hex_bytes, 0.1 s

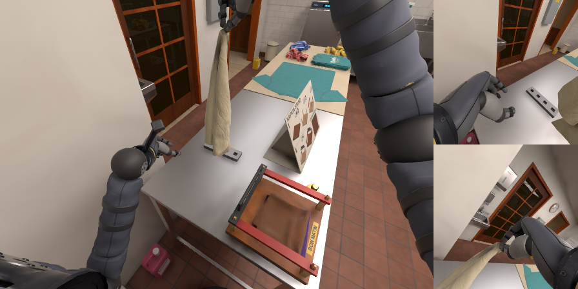R 21 86 466, -29 87 39, -53 -49 70, 0, tips 16 40 124, 17 55 125, 7 45 63, -10 43 56, -22 41 51. L -152 439 421, 52 73 44, 64 1 -77, 24, tips 15 -20 125, 15 -73 126, 7 -43 74, -10 -40 66, -21 -39 60. Base. Head 14 45. Camera 689, 0 71 71, 100 0 0

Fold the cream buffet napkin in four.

82280F7F17FF7FB80DFFF8008008008008008008008008008008008008008008007B980E8107B28AD82EC0C800800800800800800800800800800800800800800800800800800800800
